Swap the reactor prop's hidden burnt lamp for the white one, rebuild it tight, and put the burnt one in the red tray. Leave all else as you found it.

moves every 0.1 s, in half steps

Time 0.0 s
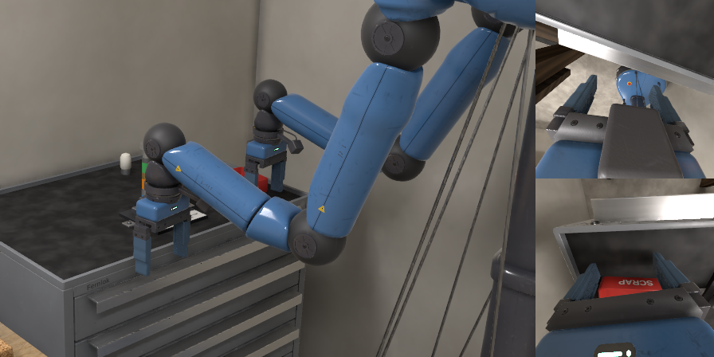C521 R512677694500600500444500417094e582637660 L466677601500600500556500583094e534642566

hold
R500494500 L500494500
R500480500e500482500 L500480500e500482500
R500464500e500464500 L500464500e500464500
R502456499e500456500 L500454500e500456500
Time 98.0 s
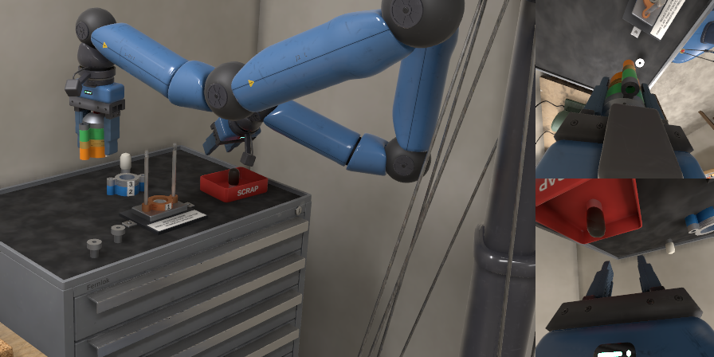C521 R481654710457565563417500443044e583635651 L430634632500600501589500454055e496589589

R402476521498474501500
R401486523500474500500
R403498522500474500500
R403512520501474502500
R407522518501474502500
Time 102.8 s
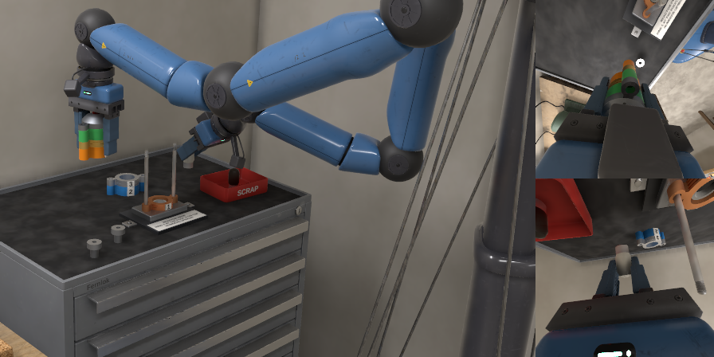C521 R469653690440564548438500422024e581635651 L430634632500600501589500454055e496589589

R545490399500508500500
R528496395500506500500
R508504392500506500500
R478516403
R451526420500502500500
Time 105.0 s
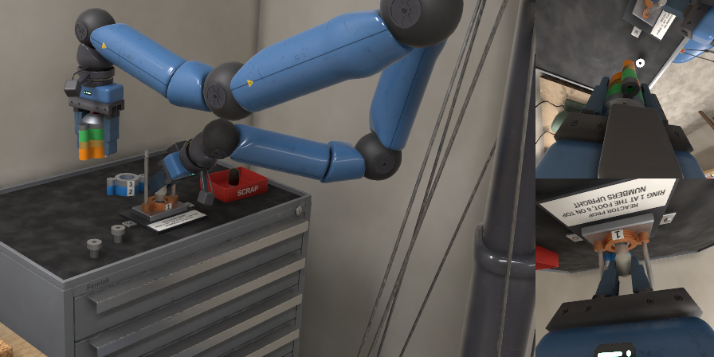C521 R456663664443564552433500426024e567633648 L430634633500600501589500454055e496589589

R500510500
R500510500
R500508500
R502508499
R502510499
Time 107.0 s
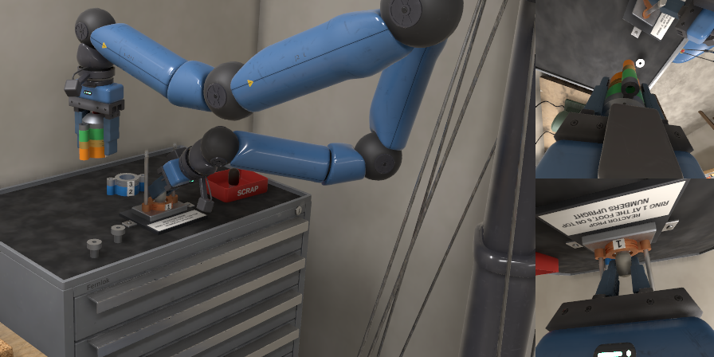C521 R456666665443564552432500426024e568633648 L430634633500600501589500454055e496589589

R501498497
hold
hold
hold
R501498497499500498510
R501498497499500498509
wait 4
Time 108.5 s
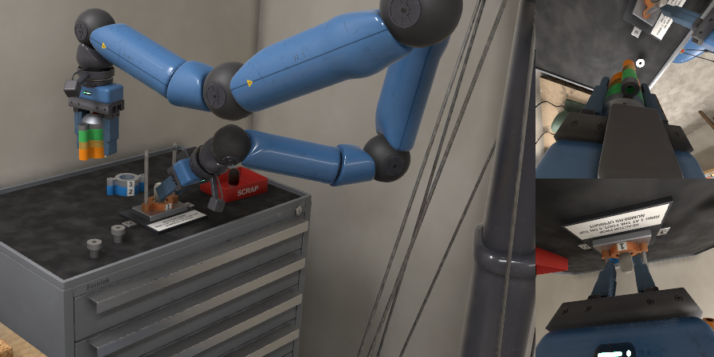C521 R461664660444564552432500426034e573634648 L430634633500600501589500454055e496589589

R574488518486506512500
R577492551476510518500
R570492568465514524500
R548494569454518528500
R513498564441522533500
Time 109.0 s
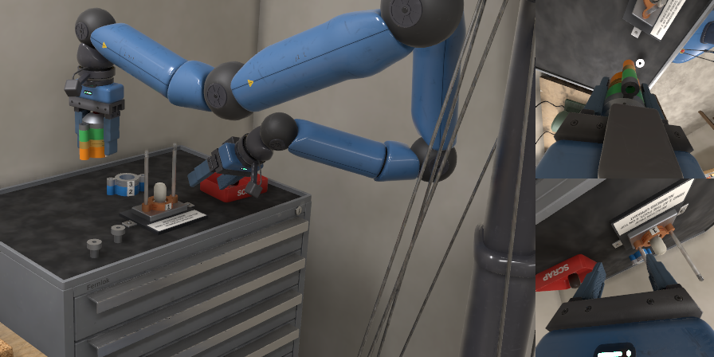C521 R481661671436566540428467439072e597634651 L430634633500600501589500454055e496589589

R480500555433524535500
R459502546429526533500
R447502541429526528500
R442504539427524525500
R440504536424522520500
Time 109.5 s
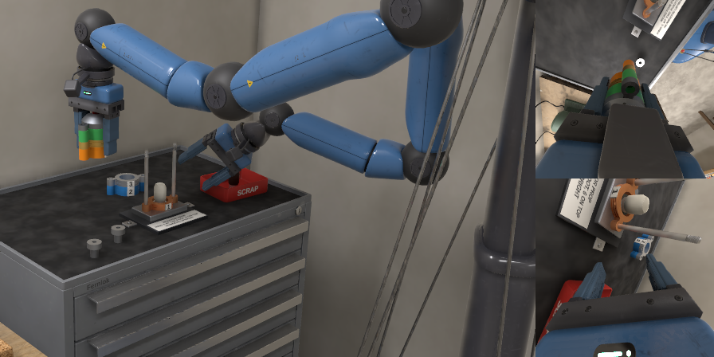C521 R470662684423563512436423496072e590634648 L430634632500600501589500454055e496589589

R441502533422520512500
R439500530422520507500
R436500524420520504500
R433500519420518501500
R431498516421516498500
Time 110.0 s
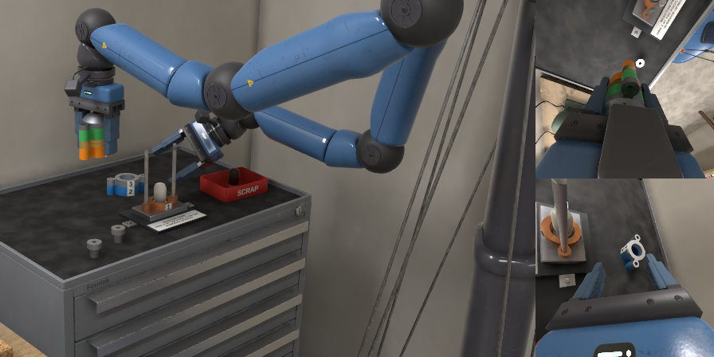C521 R452662692418555482447442562072e568633660 L430634633500600501589500454055e496589589

R432498513424514495500
R433496508426512491500
R443496504437510490500
R458498503456506490500
R477498499474502494500
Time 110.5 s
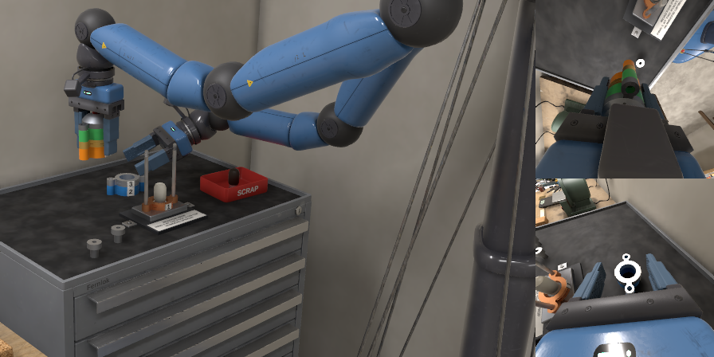C521 R436662694419543459453495588072e549624674 L430634633500600501589500454055e496589589

hold
R502498499
hold
hold
R500500500
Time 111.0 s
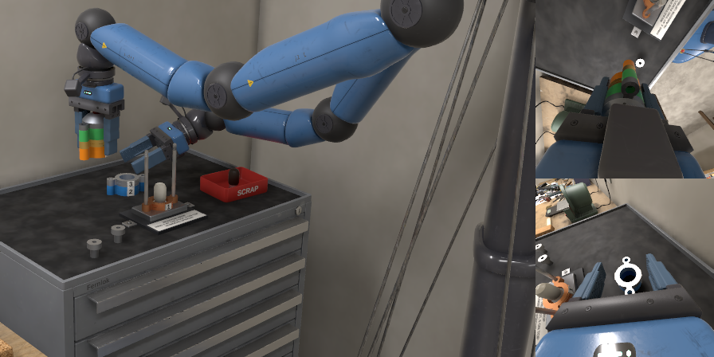C521 R435662694419541458453499588072e547623675 L430634633500600501589500454055e496589589

hold
hold
hold
hold
R499514498500502500500
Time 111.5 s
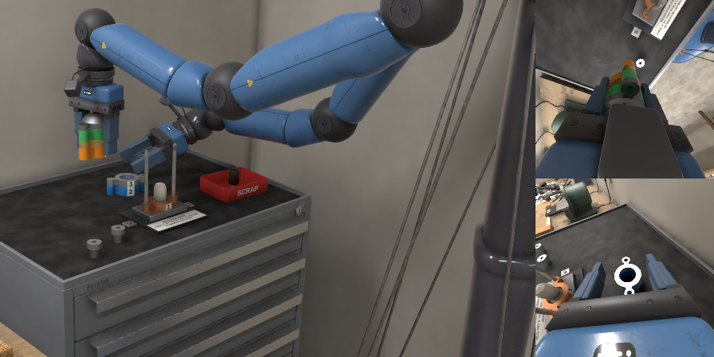C521 R434662694419542458453499588072e547623675 L430634633500600501589500454055e496589589

R496532497
R494542494
R493544495
R492540498
R494532497
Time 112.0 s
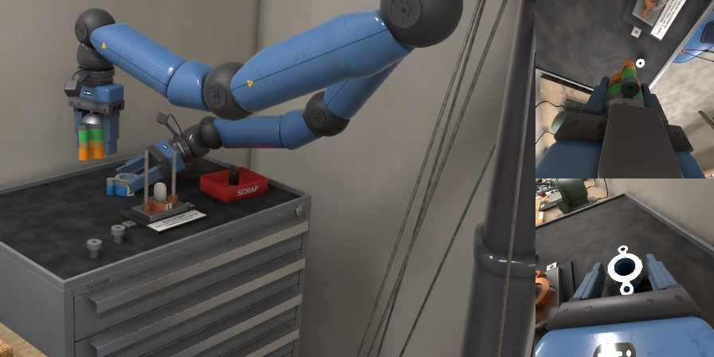C521 R433673693419541458454499589072e543621677 L430634633500600501589500454055e496589589

R497516499
R502504499
hold
hold
hold
R500500500500500500460
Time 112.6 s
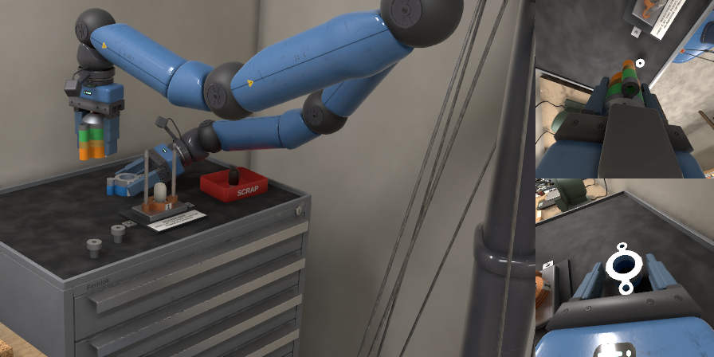C521 R432675693419542458454499589072e542620677 L430634633500600501589500454055e496589589

R500500500500500500460
R500498500500500500460
R502498499
R502498499500500500460
R502498499500500500490
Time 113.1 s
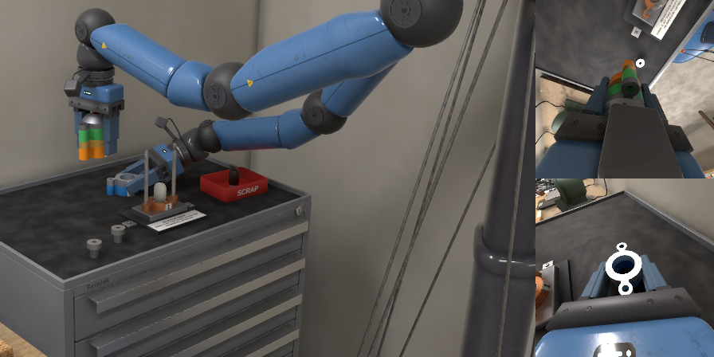C521 R432675693419542458454499589054e542620677 L430634633500600501589500454055e496589589

R502498499500500500490
R500498500500500500490
hold
hold
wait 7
R503480501
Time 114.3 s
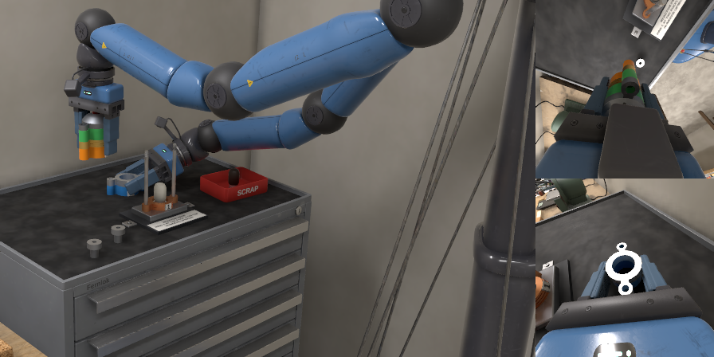C521 R432674693419542458454500589054e542620677 L430634633500600501589500454055e496589589

R503462498
R506444490500498500500
R511428478500494500500
R520422459500488500500
R529422445500484500500
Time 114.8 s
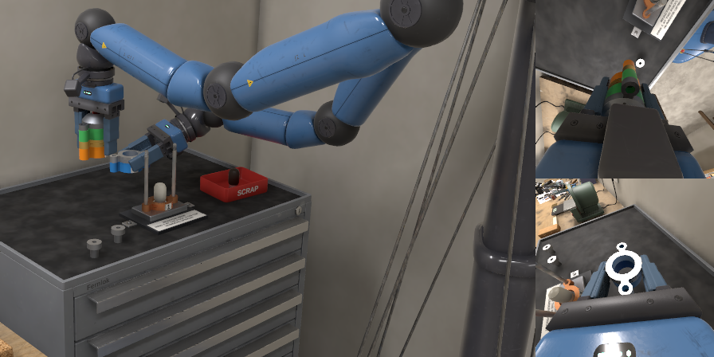C521 R435657687422543454449499586054e548624673 L430634633500600501589500454055e496589589

R536420441500482500500
R539418444498480501500
R544420443498476501500
R548426443498476501500
R550438442498478501500
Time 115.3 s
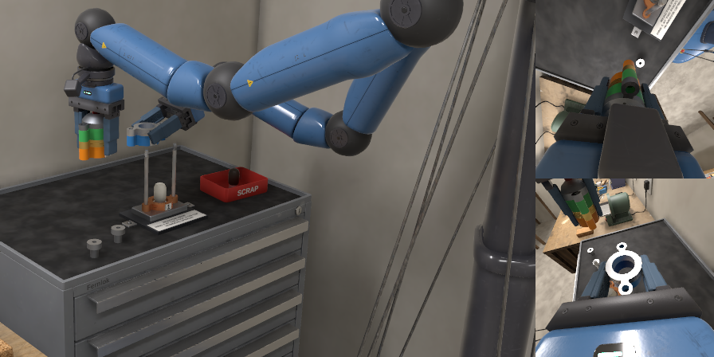C521 R446638673431543441435499576054e554628668 L430634633500600501589500454055e496589589

R549454440498482501500
R541476450498486501500
R530496463498490501500
R516510480
R507518492500498500500
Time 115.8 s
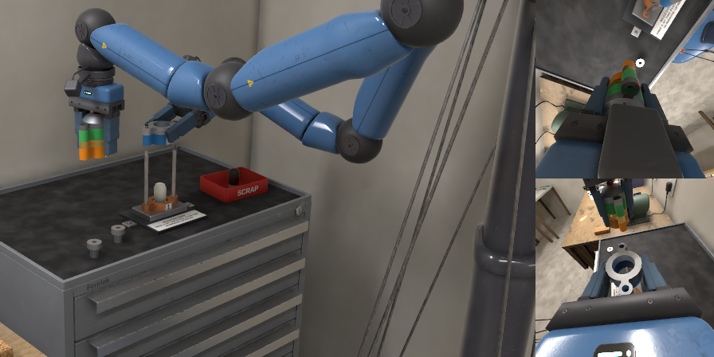C521 R455634661438542434427500568054e559630664 L430634632500600501589500454055e496589589

R502514499
hold
hold
hold
hold
R502500499
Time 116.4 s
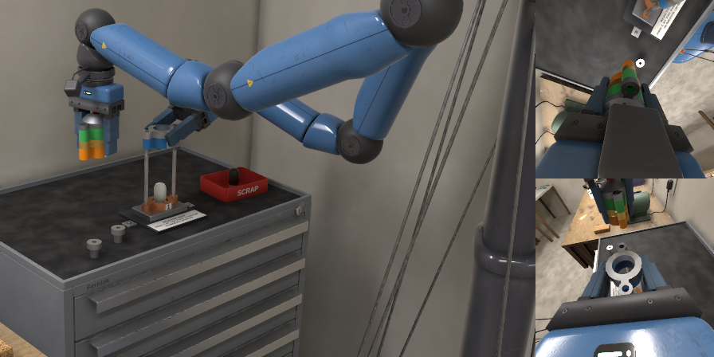C521 R455635661438542434427500568054e560630663 L430634633500600501589500454055e496589589

R499504498
R499510498
R502510499
R503508501
R503508501
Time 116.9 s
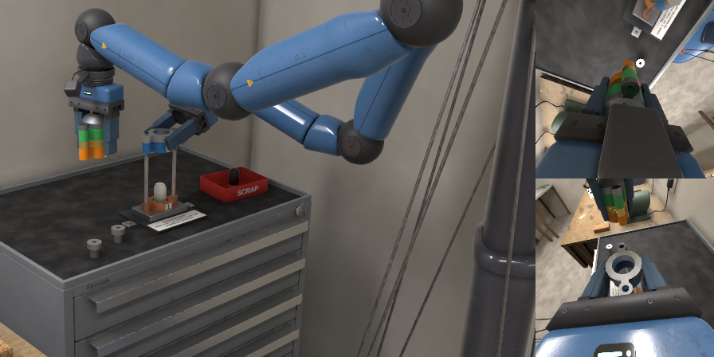C521 R455637661438542434427500568054e560631663 L430634633500600501589500454055e496589589

R502510499
R502510499
R500510500
R500508500
R502508499
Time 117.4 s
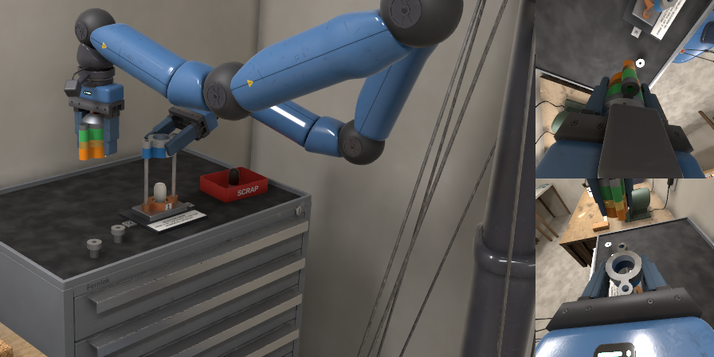C521 R455640661438542434427500568054e561631663 L430634633500600501589500454055e496589589

R502510499
R502510499
R502508499
R502508499
R500510500
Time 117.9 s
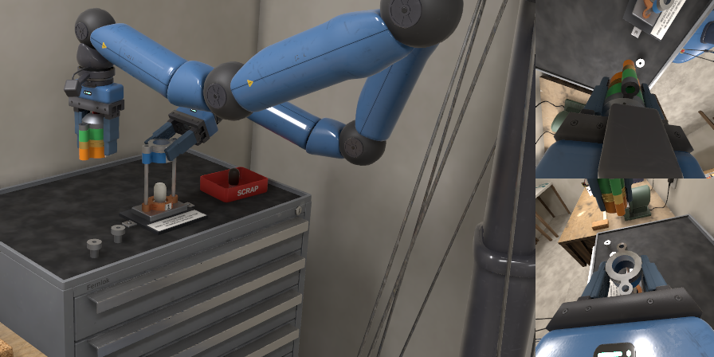C521 R455643661438542434427500568054e561631663 L430634633500600501589500454055e496589589

R500510500
R503508501
R503508501
R500508500
R500506500
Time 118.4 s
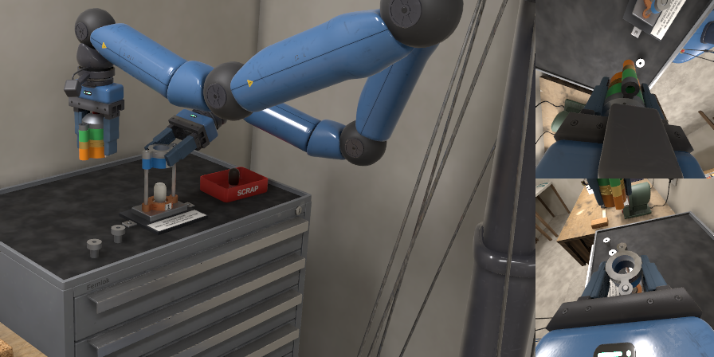C521 R455646661438542434427500568054e562631662 L430634633500600501589500454055e496589589

hold
R502500499
hold
hold
R502512499
R500528500
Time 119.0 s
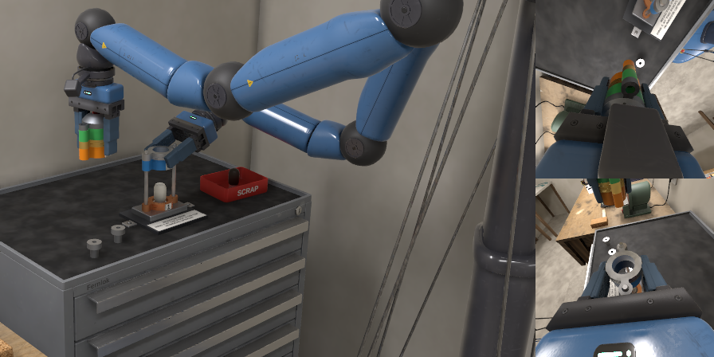C521 R455648661438542434427500568054e562631662 L430634633500600501589500454055e496589589

R500540500
R501546502
R503548501
R502546499
R500536500
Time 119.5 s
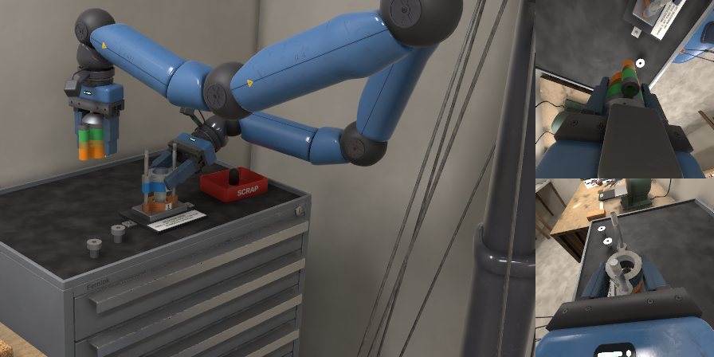C521 R455660661438542434427500568054e562631662 L430634633500600501589500454055e496589589

R500526500
R502520499
R502516499
hold
hold
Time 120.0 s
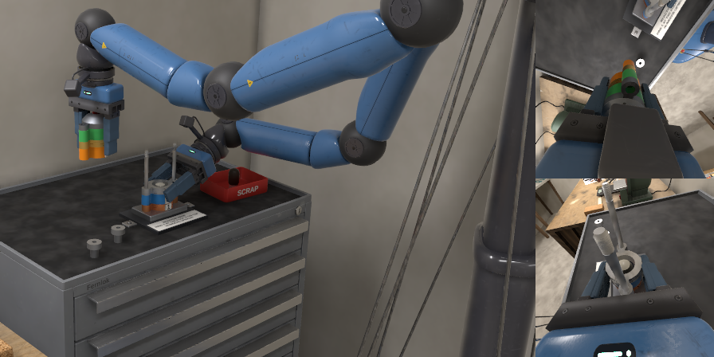C521 R455666661438542434427500568054e561631663 L430634633500600501589500454055e496589589

hold
hold
R502500499500500500518 L514498513500504500500
R504498503 L527498528500508500500
R515494515 L542496547500512500500
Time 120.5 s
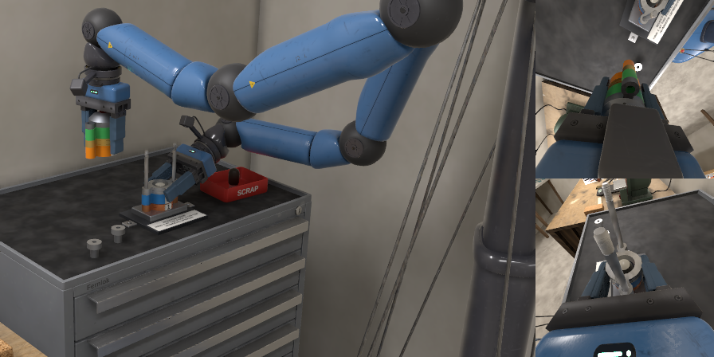C521 R455666662438542434427500568056e562631663 L434634637500600501587500450055e497590590

R527488528 L556494563500514500500
R544480546 L566494573500518500500
R555474557 L572494579501520502500
R559464556 L569496574501518502500
R559452552 L562498566500516500500
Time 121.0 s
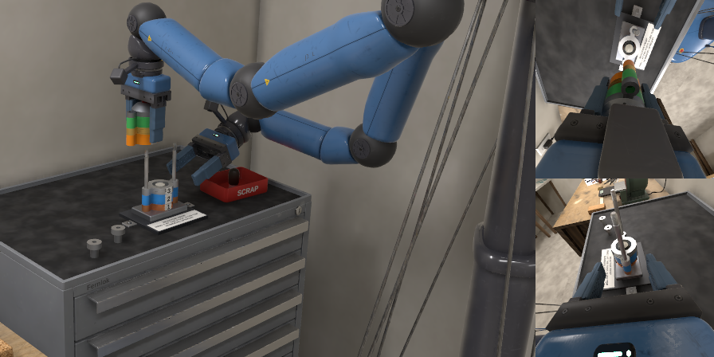C521 R467660674438542434427500568072e567632664 L450633655499600501578501438055e506591599

R556442547 L546502550500512500500
R550440541 L530508534500508500500
R540450530 L514516517502506499500
R527466519 L506520506
R512482509 L502514499
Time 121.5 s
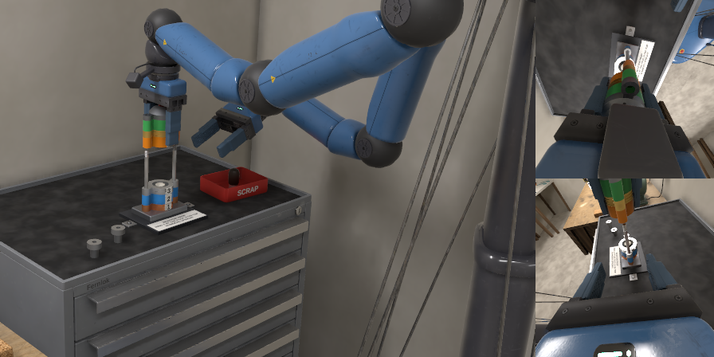C521 R480646684438542434427500568072e570632665 L457638663500600501573501432055e510591603

R504494503
hold
hold
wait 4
L500496500
hold
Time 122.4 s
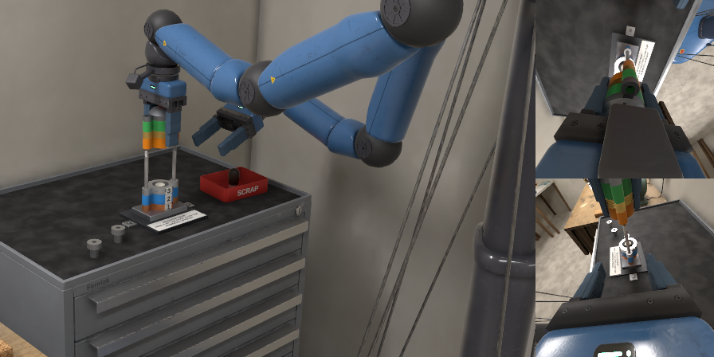C521 R480646684438542434427500568072e570632665 L457637663500600501573501432055e510591603

hold
hold
L502500499498500501500
L500506500
L501508502
L500510500
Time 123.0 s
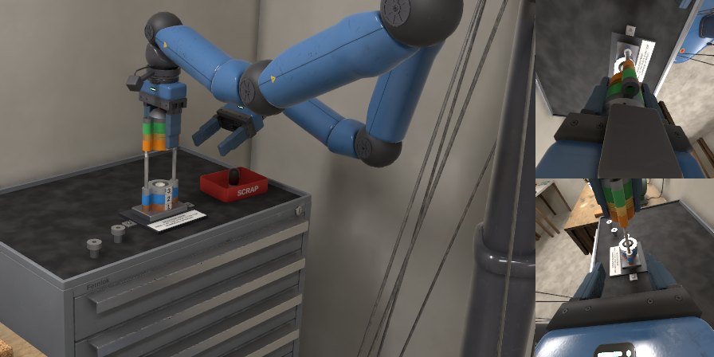C521 R480646684438542434427500568072e570632665 L457639664499600500573501432055e510591604

L502510499
L502510499
L500508500
L500508500
L500510500
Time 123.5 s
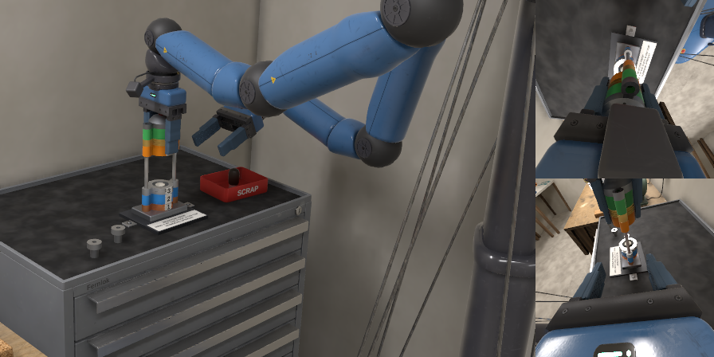C521 R480646684438542434427500568072e570632665 L457642663499600500573501432055e510591603

L502510499
L500498500
L502498499
hold
hold
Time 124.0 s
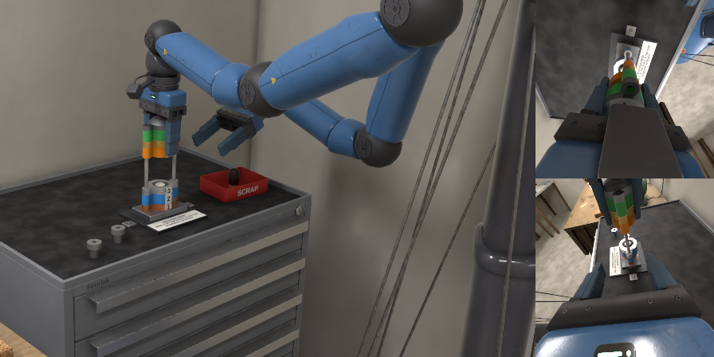C521 R480646684438542434427500568072e570632665 L457643663499600500573501432055e510591603

hold
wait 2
L503498498
L506500494
hold
L503500498
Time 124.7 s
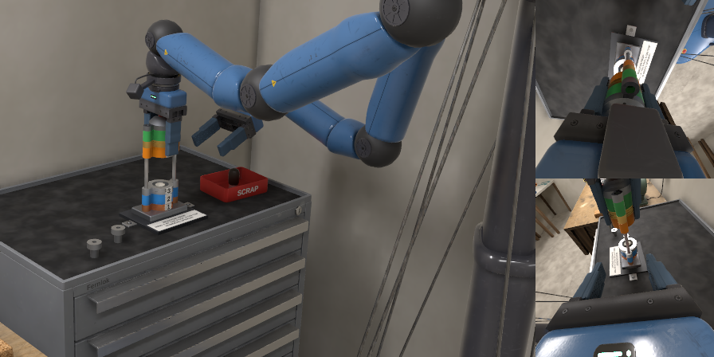C521 R479646685438542434427500568072e570632665 L457643663499600501573501432055e511593603

L503500501
L501498502
L497498504
hold
L496496497
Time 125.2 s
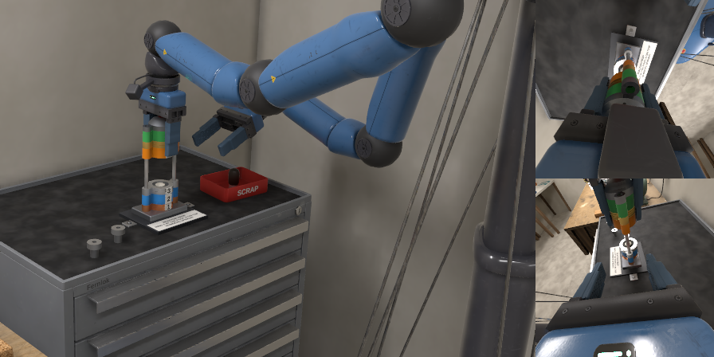C521 R480646684438542434427500568072e570632665 L457643664500600500573500432055e510591604

L499496494
hold
L501498497
L503500501
L505500502
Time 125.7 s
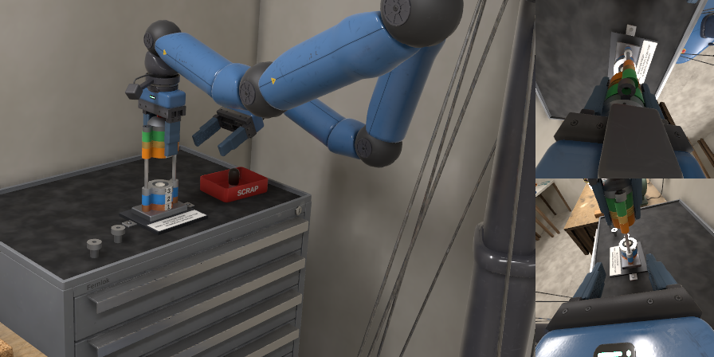C521 R480646684438542434427500568072e570632665 L457643663499600500573501432055e510591603

L506498503
L505498504
L504498503
L502496499
hold
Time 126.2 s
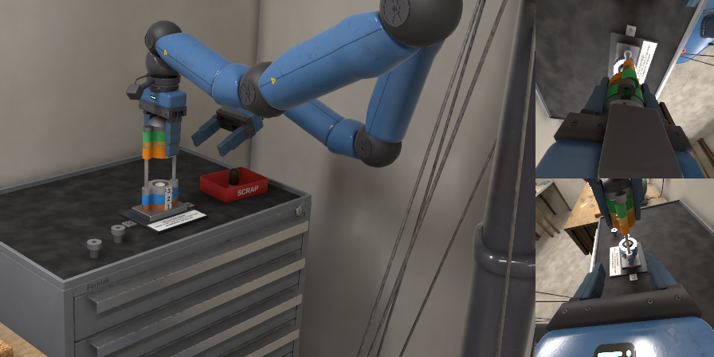C521 R479646684438542434427500568072e570632665 L457643663499600500573501432055e510592603

hold
hold
hold
L502502499
L500506500
L500508500
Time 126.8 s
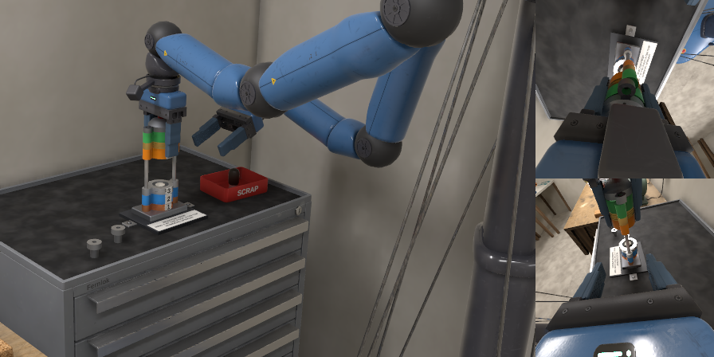C521 R480646684438542434427500568072e570632665 L457644663499600500573501432055e510592603

L500508500
L502508499
L502510499
L500510500
L500508500
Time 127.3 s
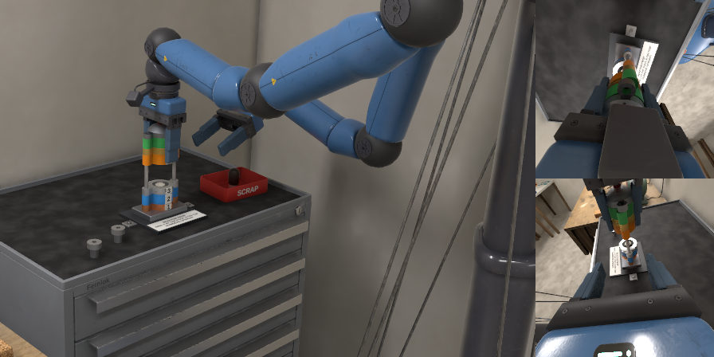C521 R480646684438542434427500568072e570632665 L457647663499600500573500432055e510592603

L500506500
L502508499
L502510499
L502510499
L500508500
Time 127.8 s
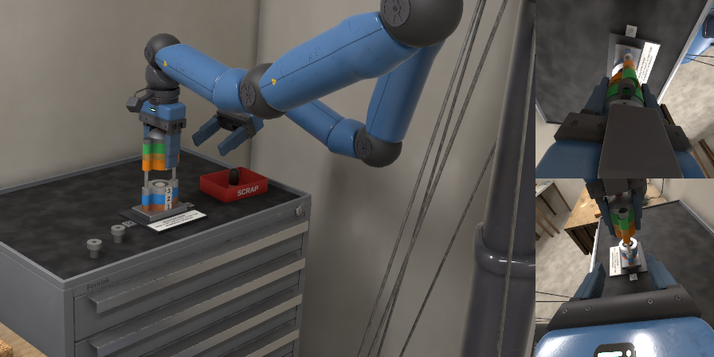C521 R480646684438542434427500568072e570632665 L457650663499600500573501432055e510592603

L500508500
L502508499
L502508499
L500508500
L500508500
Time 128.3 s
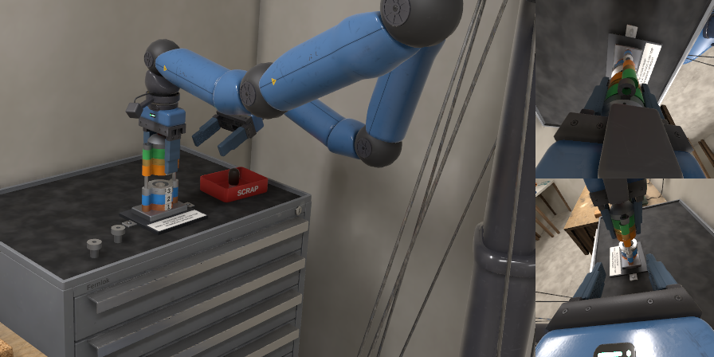C521 R480646684438542434427500568072e570632665 L457652663499600500573500432055e510592603

L502508499
L502508499
L500510500
L500510500
L502498499
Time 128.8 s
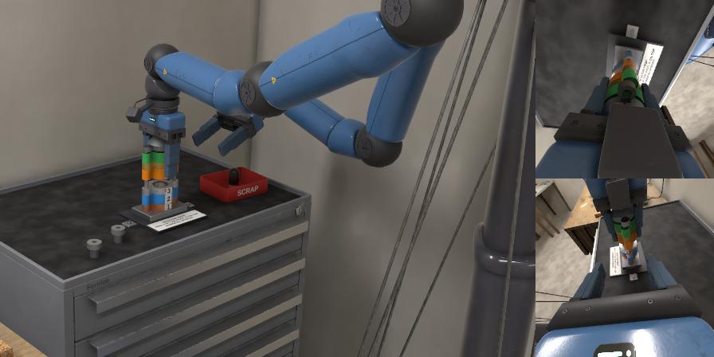C521 R480646684438542434427500568072e570632665 L457655664499600500573501432055e510591603

hold
hold
hold
hold
hold
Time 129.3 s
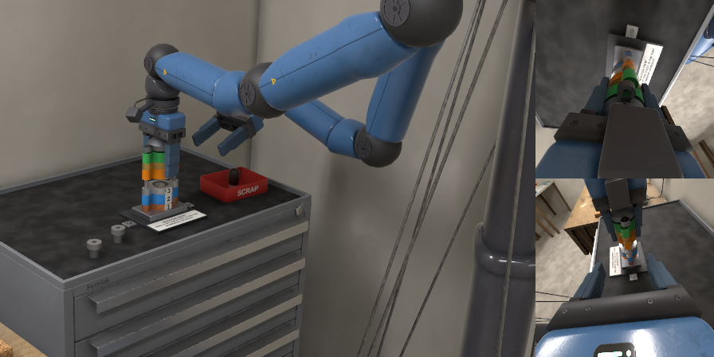C521 R480646684438542434427500568072e570632665 L457655663499600500573501432055e510592603

L503500501
L505502504
hold
L503502501
L502502499
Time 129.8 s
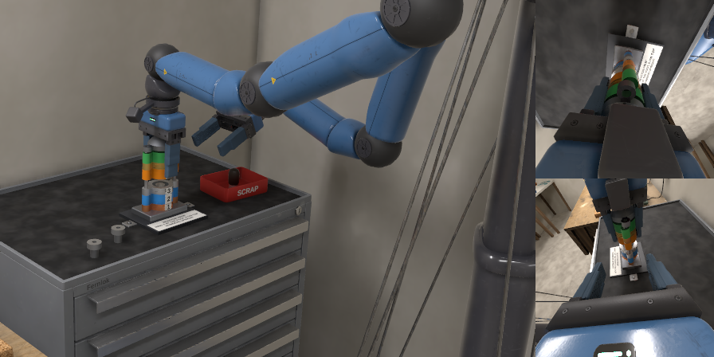C521 R480646684438542434427500568072e570632665 L457655664499600500573501432055e510591603

L500502496
L497502495
L496502493
L502502495
L507502496
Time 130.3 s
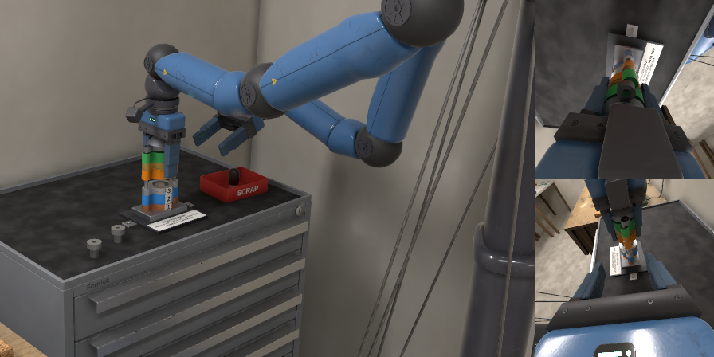C521 R480646685438542434427500568072e570632665 L457655663499600500573501432055e510592603

hold
L505502497
L502502499
L500502500
L497502504
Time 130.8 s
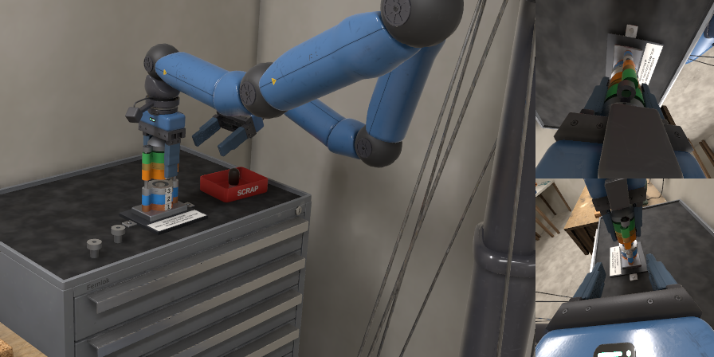C521 R480646684438542434427500568072e570632665 L457655663499600500573501431055e510592603

hold
L500502500
L502502499
L503502498
hold
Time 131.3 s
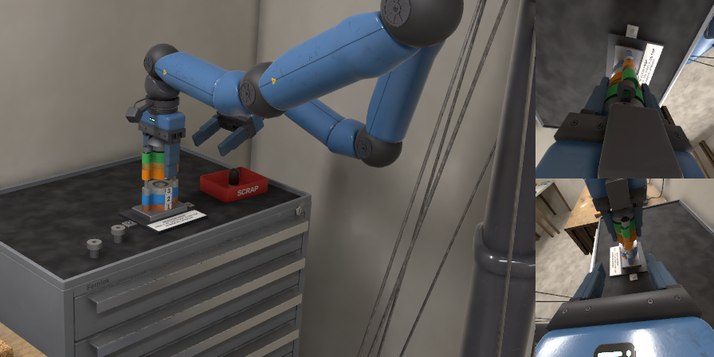C521 R480646684438542434427500568072e570632665 L457655663499600501573501432055e510592603

hold
hold
L502504499
L500508500
L500512500
L502518499
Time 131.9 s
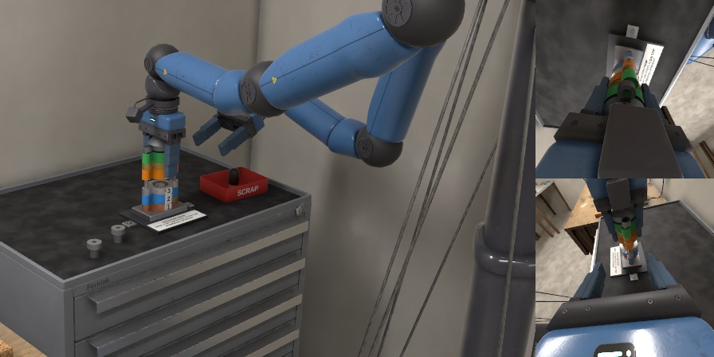C521 R480645684438542434427499568072e570632665 L457655664499600501573501432055e510591603

L498500501500500500500
L500500500
hold
hold
hold
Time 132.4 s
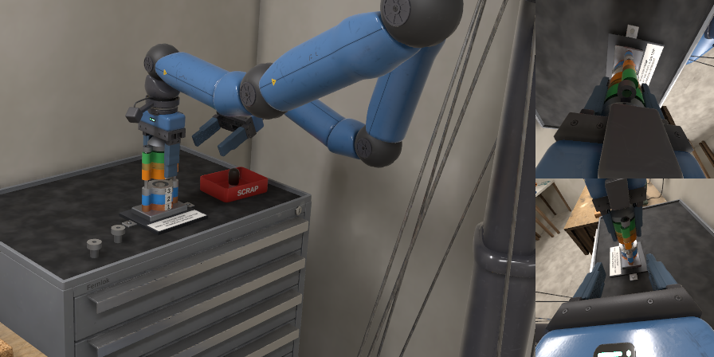C521 R480646684438542434427500568072e570632665 L457655664499600501573501432055e510592603

hold
L502500503497500499500
L501500506
hold
L500502504
